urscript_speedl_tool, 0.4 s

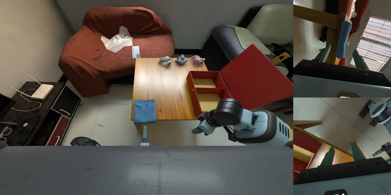R 279 521 137, -1 100 0, -70 -1 -71, 50. L -9 648 149, 0 22 98, -1 -98 22, 70. Base. Head 0 58. Camera 1217, 0 85 53, 100 0 0

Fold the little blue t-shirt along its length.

speedl(in_tool([0.000, 0.000, 0.000, 0.00, 0.00, 0.00]), a=5) # right
rq_move(139) # right
speedl(in_tool([0.002, -0.049, 0.033, -0.41, -0.02, 0.00]), a=5) # left
rq_move(92) # left
set_base([0.000, 0.000, 0.000])
set_head([0.00, 0.00])
